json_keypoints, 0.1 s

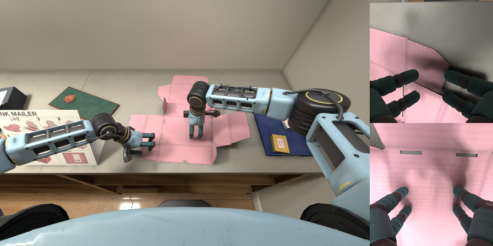R 462 -46 17, 0 0 -100, -100 2 0, 72, tips 19 -45 131, 19 43 131, -19 46 131, -19 -43 131. L 369 164 3, 5 -40 -92, -11 91 -40, 33, tips 19 25 109, 19 -25 110, -19 -25 109, -19 24 109. Base. Head 0 58. Camera 118 2 605, 53 0 -85, 0 -100 0
{"right": {"points": [461.2, -46.3, 136.5, 507.6, -47.0, 16.7, 415.7, -45.6, 16.4], "thumb": [18.8, -45.0, 131.1], "index": [18.6, 43.1, 130.6], "middle": [-18.6, 46.0, 130.8], "ring": [-18.6, -43.4, 131.0]}, "left": {"points": [362.6, 211.8, 112.7, 365.8, 188.5, -8.0, 371.8, 140.1, 13.3], "thumb": [18.6, 24.7, 108.9], "index": [18.6, -24.7, 109.6], "middle": [-18.6, -25.0, 109.2], "ring": [-18.6, 24.5, 108.9]}, "base": [0.0, 0.0, 0.000], "head": [-0.001, 1.011]}

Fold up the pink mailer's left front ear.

{"right": {"points": [461.5, -48.2, 127.0, 510.9, -49.0, 7.1, 412.2, -47.4, 7.0], "thumb": [18.8, -47.7, 131.1], "index": [18.6, 47.5, 130.9], "middle": [-18.6, 47.5, 131.1], "ring": [-18.6, -47.1, 131.1]}, "left": {"points": [363.7, 208.4, 110.3, 366.6, 184.9, -10.5, 372.9, 135.5, 11.5], "thumb": [18.6, 25.0, 109.2], "index": [18.6, -24.9, 109.7], "middle": [-18.6, -25.4, 109.3], "ring": [-18.6, 25.6, 110.1]}, "base": [0.0, -0.1, 0.000]}
